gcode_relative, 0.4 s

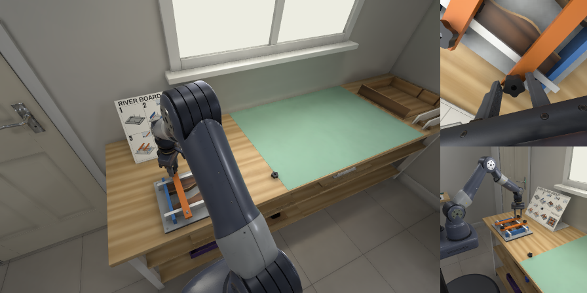R 573 76 859, 0 1 -100, -81 59 1, 39. Base. Camera 15 120 1524, 64 -30 -71, -42 -91 0

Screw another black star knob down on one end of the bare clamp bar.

G91 G1 X-0.3 Y-0.3 Z-0.2 A0.0 B0.0 C45.9 S39.0
